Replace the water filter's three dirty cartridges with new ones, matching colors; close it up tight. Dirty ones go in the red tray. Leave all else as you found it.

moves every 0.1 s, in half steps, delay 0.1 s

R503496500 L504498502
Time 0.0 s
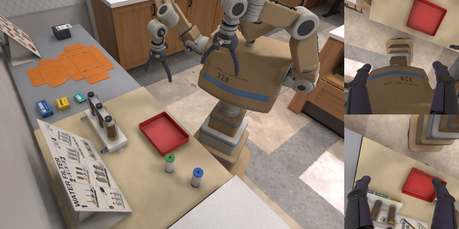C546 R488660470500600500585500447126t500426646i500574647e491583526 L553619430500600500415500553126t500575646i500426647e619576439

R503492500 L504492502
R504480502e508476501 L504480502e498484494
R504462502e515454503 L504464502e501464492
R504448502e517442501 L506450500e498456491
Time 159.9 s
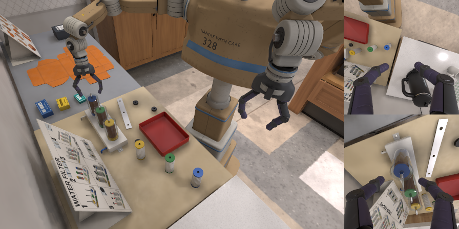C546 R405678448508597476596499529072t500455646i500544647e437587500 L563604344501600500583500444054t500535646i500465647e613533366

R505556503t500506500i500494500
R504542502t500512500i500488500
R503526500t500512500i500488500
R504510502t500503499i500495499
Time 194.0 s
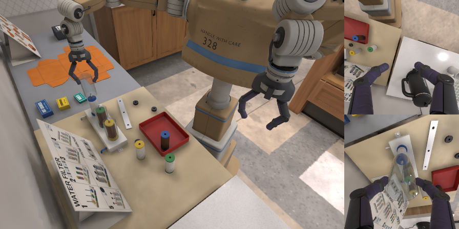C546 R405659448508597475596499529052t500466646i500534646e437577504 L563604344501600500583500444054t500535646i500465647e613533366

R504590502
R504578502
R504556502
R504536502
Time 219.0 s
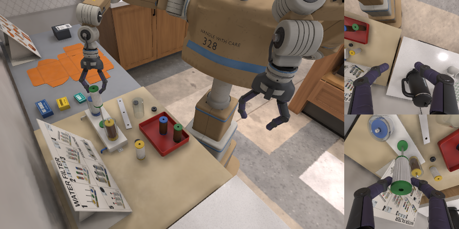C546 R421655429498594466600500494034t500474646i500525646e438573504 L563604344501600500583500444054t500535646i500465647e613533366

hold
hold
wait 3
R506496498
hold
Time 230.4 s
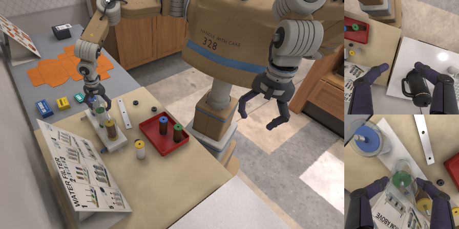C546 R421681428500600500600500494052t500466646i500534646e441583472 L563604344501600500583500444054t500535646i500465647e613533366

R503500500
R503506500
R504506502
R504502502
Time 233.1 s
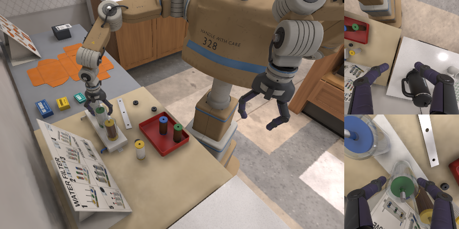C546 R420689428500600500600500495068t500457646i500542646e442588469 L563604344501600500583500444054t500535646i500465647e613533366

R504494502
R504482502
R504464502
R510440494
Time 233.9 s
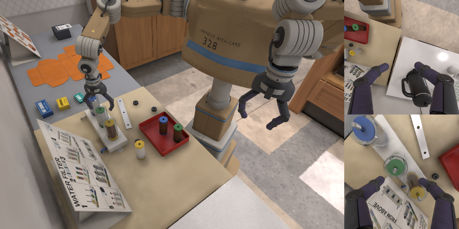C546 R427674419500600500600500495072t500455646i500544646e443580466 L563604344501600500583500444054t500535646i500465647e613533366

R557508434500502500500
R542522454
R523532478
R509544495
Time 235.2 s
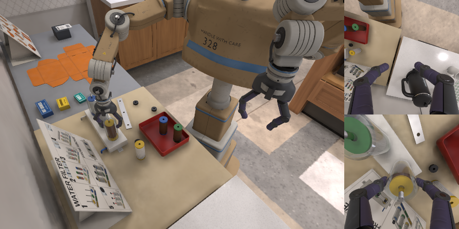C546 R436689408500600500600500494052t500465646i500534646e451591454 L563604344501600500583500444054t500535646i500465647e613533366

R503468503
R503442503
R504418502e494446505
R504408502
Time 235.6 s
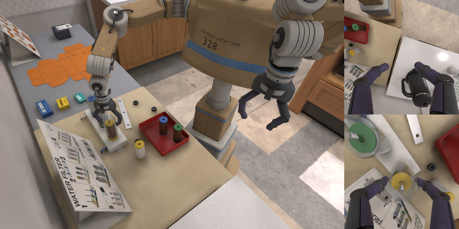C546 R436682408500600500600500494052t500466646i500534646e449587455 L563604344501600500583500444054t500535646i500465647e613533366

R503406503
R503408503
R503412503
R504432502e514458491
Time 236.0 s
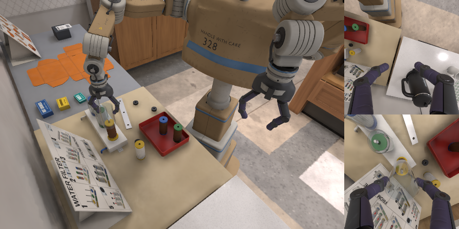C546 R436663408499600499600500494052t500466646i500534646e448574458 L563604344501600500583500444054t500535646i500465647e613533366

R504452502e514464491
R504474502
hold
hold
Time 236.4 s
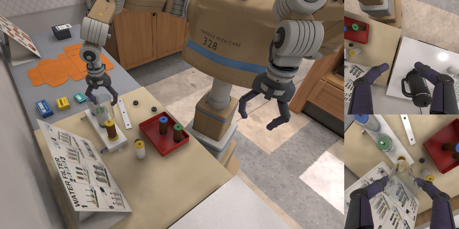C546 R436652408500600500600500494052t500466646i500534646e449566459 L563604344501600500583500444054t500535646i500465647e613533366

hold
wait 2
R501498504
hold
hold
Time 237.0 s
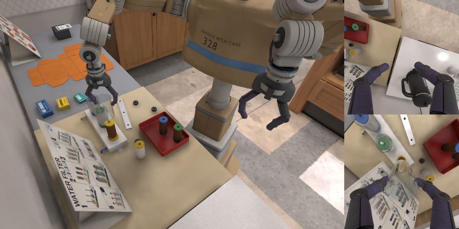C546 R436652408500600500600500494052t500466646i500534646e449566459 L563604344501600500583500444054t500535646i500465647e613533366

hold
R505484503
R508472509
R515478521
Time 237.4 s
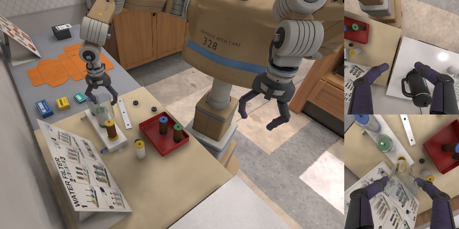C546 R436651408500600500600500494052t500466646i500534646e449566459 L563604344501600500583500444054t500535646i500465647e613533366

R524494535e488488529
R535518554e479496541
R544538568e473510549
R549548577e473522549
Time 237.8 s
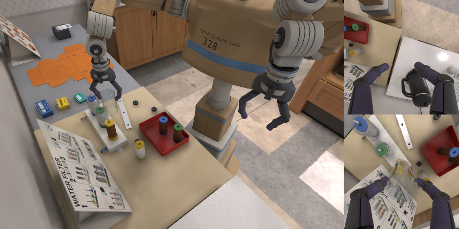C546 R442652417499600500600501494052t500466646i500534646e444564470 L563604344501600500583500444054t500535646i500465647e613533366

R549548577
R550550575
R550550575
R550548575
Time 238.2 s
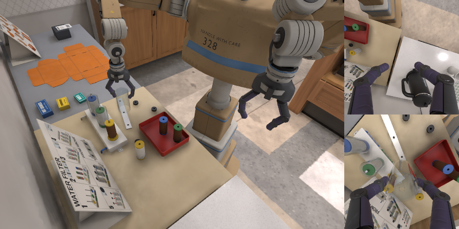C546 R451662431499600500600501494052t500466646i500534646e440569479 L563604344501600500583500444054t500535646i500465647e613533366

R549550574
R544560568
R536568556
R525580536
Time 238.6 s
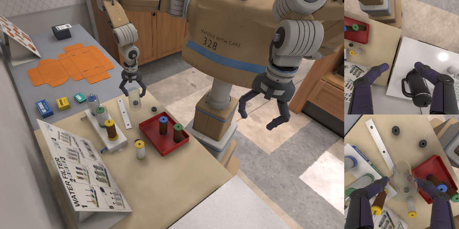C546 R461675447499600500600501494052t500466646i500534646e438577486 L563604344501600500583500444054t500535646i500465647e613533366

R512584514
R505570506
R503550503
R503530500
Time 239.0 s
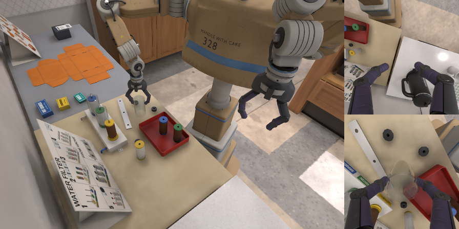C546 R464693452500600500600500494052t500466646i500534646e438589484 L563604344501600500583500444054t500535646i500465647e613533366

R503516500t500517496i500474494
R503504500t500506499i500491499
Rt500499500i500501500
Rt500497500i500503500
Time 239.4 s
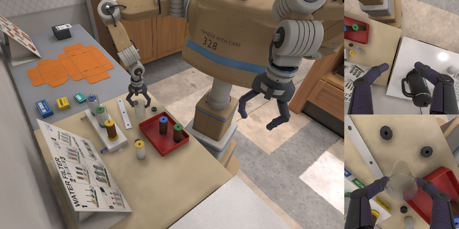C546 R464697452500600500600500494053t500465646i500535646e438592484 L563604344500600500583500444054t500535646i500465647e613533366

Rt500496500i500505500
Rt500490500i500509500
R501498502t500492500i500507500
Rt500495500i500504500
R503494500t500499500
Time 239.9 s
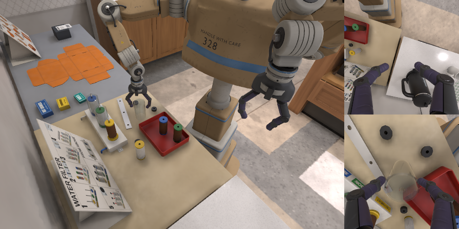C546 R464698452500600500600500494071t500456646i500544646e438592484 L563604344501600500583500444054t500535646i500465647e613533366

R503482500
R502466499
R496442493
R488424479500502500500t500505500i500495500
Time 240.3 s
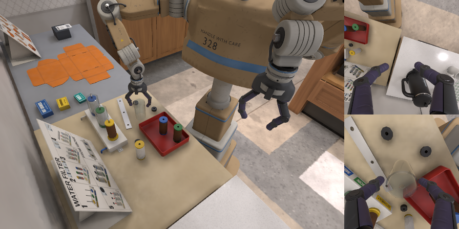C546 R464693451500600500600500494072t500455646i500544646e438588485 L563604344501600500583500444054t500535646i500465647e613533366

R473432455500506500500
R460450431503508500500t500505500i500495500
R452468418503510500500t500505500i500495500
R448484413500510500500t500501500i500498500
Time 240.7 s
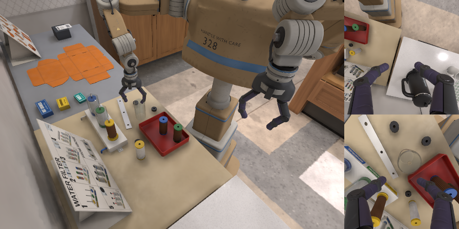C546 R458681442500600500600500491063t500460646i500540646e438582482 L563604344501600500583500444054t500535646i500465647e613533366

R445490410498510501500t500507499i500490499
R446492415498510501500t500502500i500497500e524494430
R449490418498510501500t500509499i500488498
R451490421500510503500t500499501i500502501
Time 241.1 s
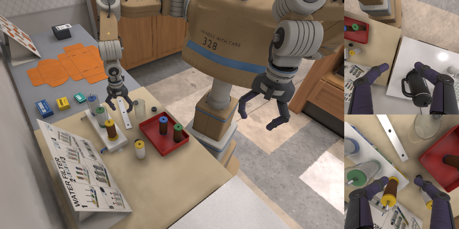C546 R445679423501600500599499483051t500465645i500533646e442581469 L563604344501600500583500444054t500535646i500465647e613533366

R464500439500508503500
R475510458
R487528482
R497540497t500506500i500494500
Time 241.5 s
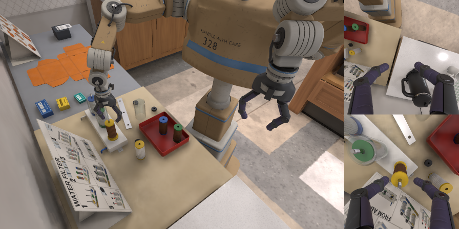C546 R436679409501600501597499478052t500465646i500534647e449583456 L563604344501600500583500444054t500535646i500465647e613533366

R503536503t500512500i500488500
R501526504t500503500i500498500
R503512503t500507498i500490497
Rt500513495i500479493
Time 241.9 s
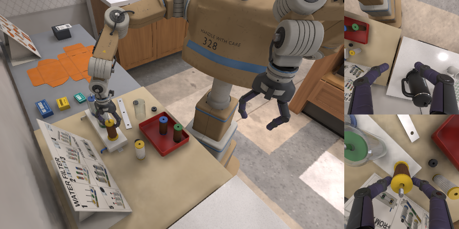C546 R436687408500600500597500478040t500472646i500529647e451589453 L563604344500600500583500444054t500535646i500465647e613533366

Rt500521492i500469487
Rt500520493
Rt500521493i500470488
hold
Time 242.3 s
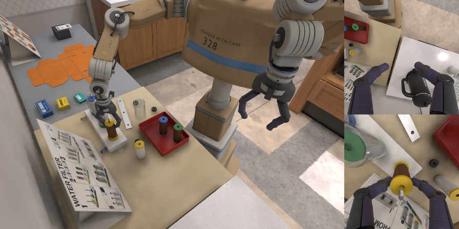C546 R436688408500600500597500478034t500474645i500525645e451589453 L563604344501600500583500444054t500535646i500465647e613533366

hold
R501494502
hold
hold
hold
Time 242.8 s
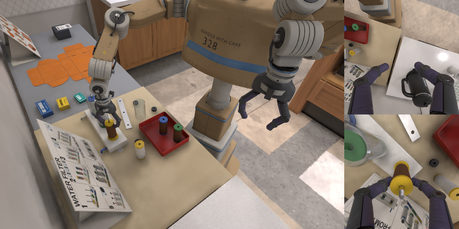C546 R436688408500600500597500478034t500474645i500525645e451589453 L563604344501600500583500444054t500535646i500465647e613533366

R504484505
R504468505
R503444503
R503424500
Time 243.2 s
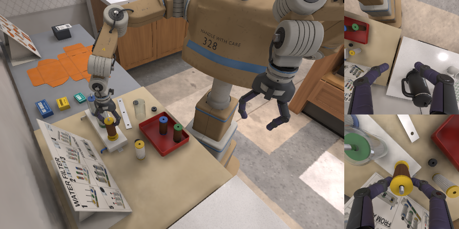C546 R436683408500600500597500478034t500474645i500525645e450587454 L563604344501600500583500444054t500535646i500465647e613533366

R503412503
R503410503
R503410503
R504416502
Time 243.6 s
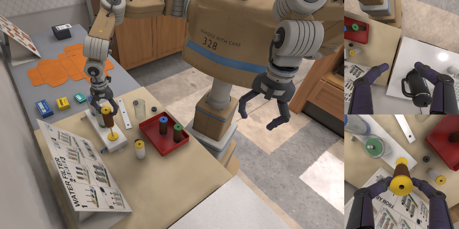C546 R435665408499600500597500478034t500474645i500525645e448576458 L563604344501600500583500444054t500535646i500465647e613533366

R504436502
R504458502
R503476503
hold
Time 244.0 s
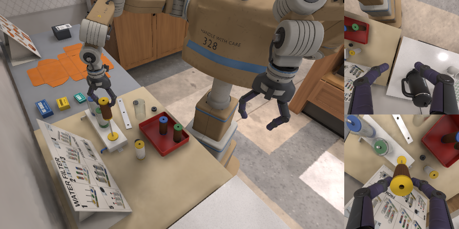C546 R436653408500600500597500477034t500474645i500525645e449569459 L563604344501600500583500444054t500535646i500465647e613533366

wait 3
R504496502
hold
R504498502
hold
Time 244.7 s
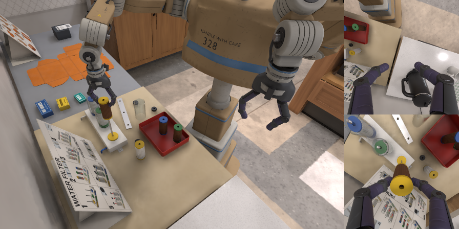C546 R436653408500600500597500478034t500474645i500525645e449568459 L563604344501600500583500444054t500535646i500465647e613533366

hold
hold
R507482502e509482495
R511470501e512470495
R527480501e509482495
